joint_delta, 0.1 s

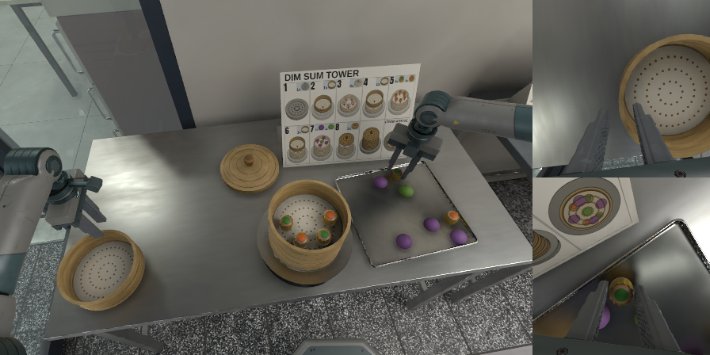R joints 101 26 -112 85 -79 75 -93, 677 -152 34, 0 0 -100, -52 -85 0, 38. L joints 85 87 -78 87 89 -97 -81, 465 700 96, 0 0 -100, -99 -16 0, 34. Torso joints 581. Base. Camera 122 256 802, 57 1 -82, 0 -100 -1

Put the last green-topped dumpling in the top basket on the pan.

R493499498501493493503500 B500500500
